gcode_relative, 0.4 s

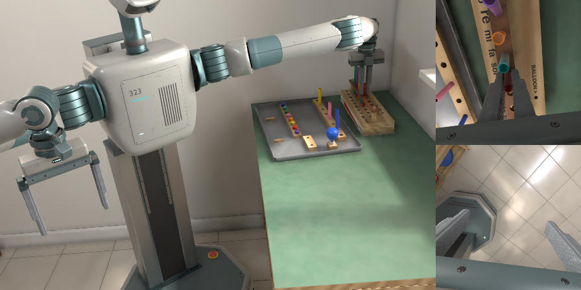R 413 -344 288, 0 0 -100, 0 -100 0, 128. L 126 898 122, 0 0 -100, 54 84 0, 13. Base. Camera 1252 -414 833, -78 42 -48, 52 84 -12

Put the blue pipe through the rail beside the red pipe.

T1 G91 G1 X0.1 Y0.6 Z0.1
T2 G91 G1 X0.2 Y0.6 Z27.6 A0.0 B0.0 C0.0 S32.2
